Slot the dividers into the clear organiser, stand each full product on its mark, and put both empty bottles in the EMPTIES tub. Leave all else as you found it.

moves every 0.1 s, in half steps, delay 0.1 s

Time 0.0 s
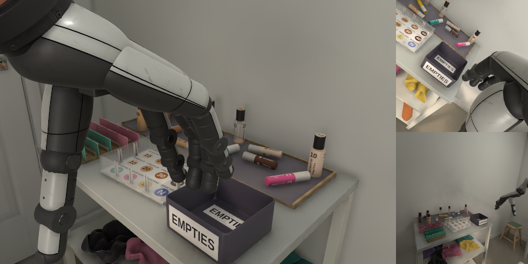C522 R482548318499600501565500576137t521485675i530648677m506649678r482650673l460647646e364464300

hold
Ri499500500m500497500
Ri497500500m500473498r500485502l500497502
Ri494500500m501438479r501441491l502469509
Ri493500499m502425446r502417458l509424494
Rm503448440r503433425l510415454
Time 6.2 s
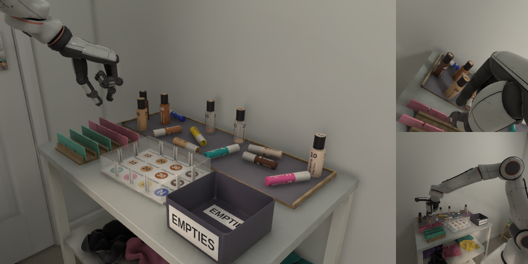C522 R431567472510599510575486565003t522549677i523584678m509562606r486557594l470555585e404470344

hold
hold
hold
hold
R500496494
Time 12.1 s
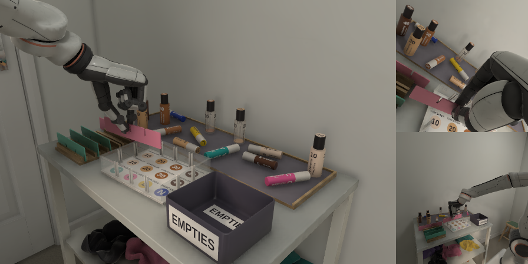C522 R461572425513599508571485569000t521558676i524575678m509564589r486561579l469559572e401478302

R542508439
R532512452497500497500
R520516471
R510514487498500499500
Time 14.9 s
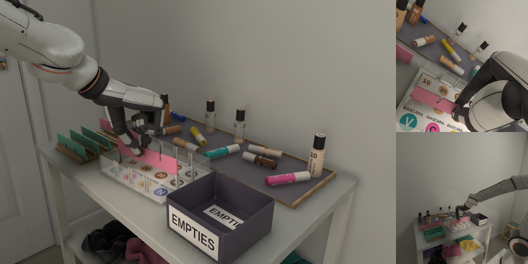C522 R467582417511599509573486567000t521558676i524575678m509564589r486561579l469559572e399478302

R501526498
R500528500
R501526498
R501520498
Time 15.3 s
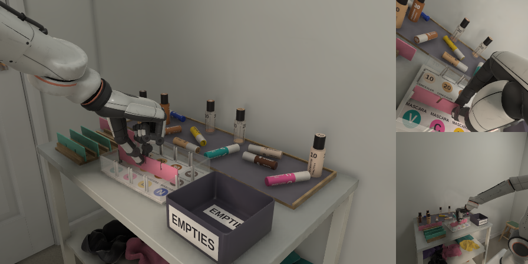C522 R467588417510599509573486567000t521558676i524575678m509564589r486561579l469559572e401477305

R501508498500500500500
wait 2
Rt505528488i505472487
R501500498t501510497i501490497
Rt500499500i501500500
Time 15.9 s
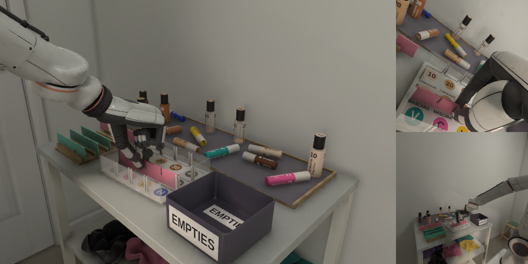C522 R467589417510599509573486567000t521558676i523576678m509564589r486561579l469559572e401477305

Rt500499500i500501500
Rt500498500i500501500
R501498498i500502499
R501492498t501495500i500506499m500499503r500499502l500499502
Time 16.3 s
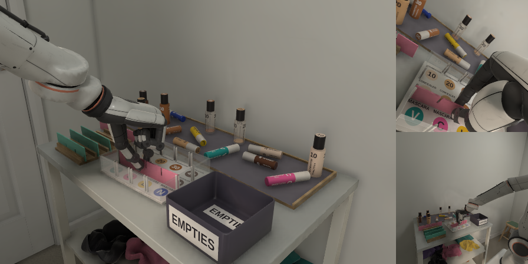C522 R467589417510599509573487567000t521555676i524578678m509564589r486561579l469559572e401477305

R500482500t501493500i499508499m500500503
R499462502t500495500m500499509r500497508l501497507
R494450509i499502501m500499506r500498505l501499505
R482460534m500500504r500496506l502497505
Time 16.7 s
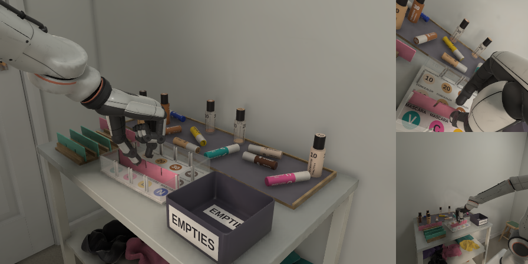C522 R467582418510599509573486567004t521549676i523586678m509562597r486558586l469556578e400478302

R468478563m500500503r500498505l501498504
R458492582m500500503r500498504
R454498587502502501500m500500503r500500503l500500502
R452500593m500500503r500501502l500501502
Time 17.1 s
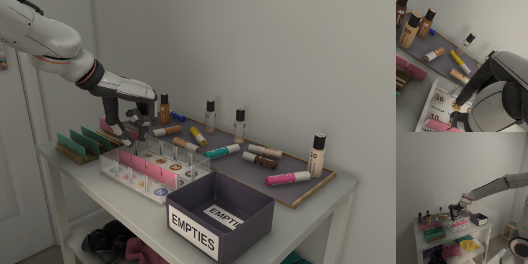C522 R458580435510599509574487566003t521549676i523585678m509562600r486555591l470554582e404477313

R451500595m500500503r500501502
R451500595502500501500m500500503r500501502l501501502
R449500594m500500503
R453500591504500501500
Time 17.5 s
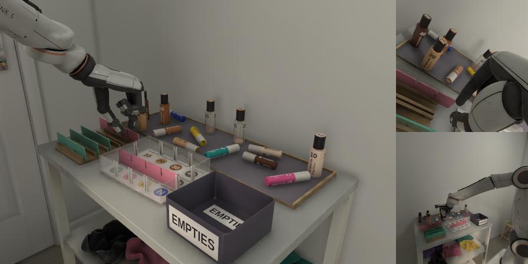C522 R448580456510599508574487566003t521549676i523585678m509562604r486557594l470555585e407479331

R454500587
R462500573
R471498557502500501500
R481498537
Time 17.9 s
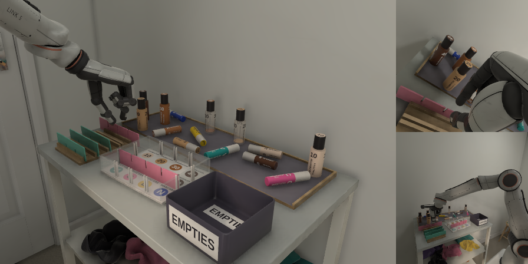C522 R439581474510599509575487565003t521549676i523585678m509562605r486557594l470556585e406484345

R489498522
R495496507
hold
R501498498502500501500
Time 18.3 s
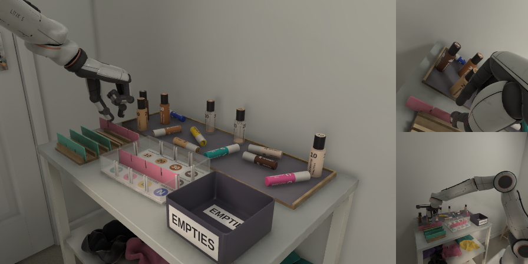C522 R438580476510599509575487565003t521549676i523585678m509562605r486557594l470556585e406485347

R501498498
R501500496
R500506494502500501500
R499514493502502501500
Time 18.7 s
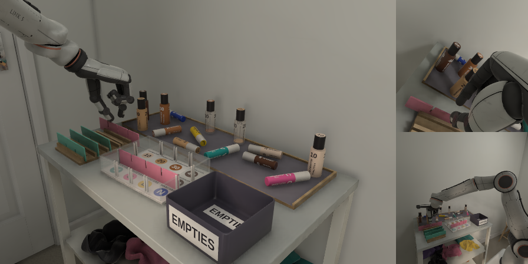C522 R438582476509599510575487565003t521549676i523585678m509562605r486557594l470556585e406485347

R499524493
R499532493
R500528496503500499500
R501518498
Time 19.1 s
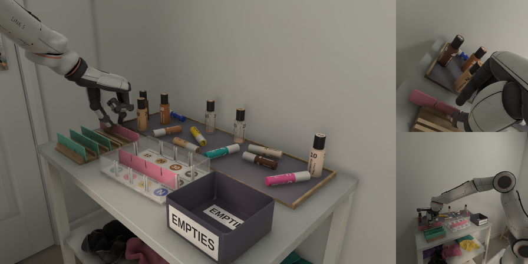C522 R437587475509599511575486564003t521549676i523585678m509562605r486557594l470556585e406485349

R501508496
hold
hold
Rt500501501i500496500
Rt500503501i500494500
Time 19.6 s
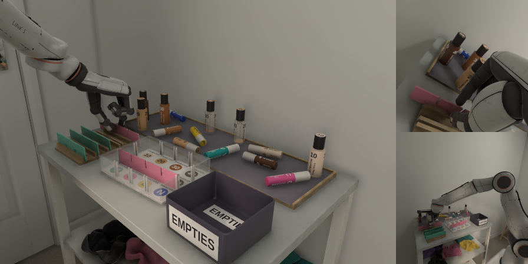C522 R438589475510599511575485564003t521549676i523584678m509562605r486557594l470556585e406485349

Rt500504500i500494500
Rt500506500i501494500
Rt500506500i501494500
Rt500505500
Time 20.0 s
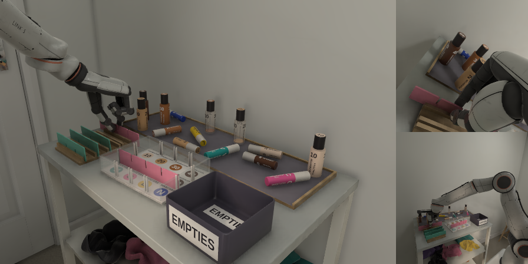C522 R438589475510599511575485564000t521555677i523577679m509562605r486557594l470556585e406485349

Rt500506498i501491497
Rt502521492i504477491m500500496r500501497l500500497
Rt504534484i507465483m500499495r500500496l501500496
Rt505539481i508462480r500500496
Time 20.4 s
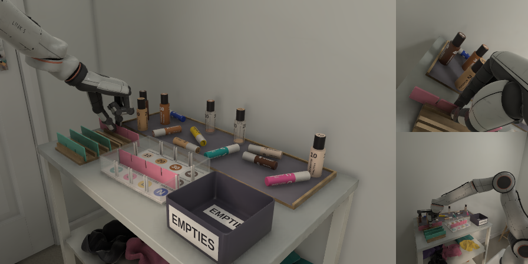C522 R438589475510599511575485564000t521557677i524574678m509562602r486557591l470556582e406485349

Rt505539482i508461480m500500495r500500496l501501496
Ri508462480m500500495r500500496
Rm500500496r500500496l500501497
Rm500500496r499501496l500501497
